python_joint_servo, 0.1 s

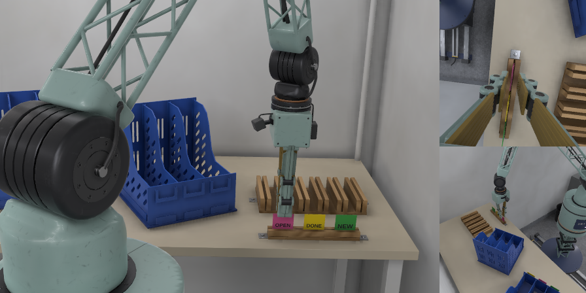R joints 90 42 118 0 21 -125, 30 -673 84, 0 1 -100, 57 -82 0, 20. Torso joints 219. Base. Camera -585 537 693, 52 -79 -33, -83 -56 3
arm.servo_j([1.571, 0.736, 2.053, 0.001, 0.358, -2.173])
arm.gripper.move(0.020)
torso.move(0.219)
base.move(0.000, 0.000, 0.000)

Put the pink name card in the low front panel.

arm.servo_j([1.570, 0.752, 2.058, 0.000, 0.332, -2.171])
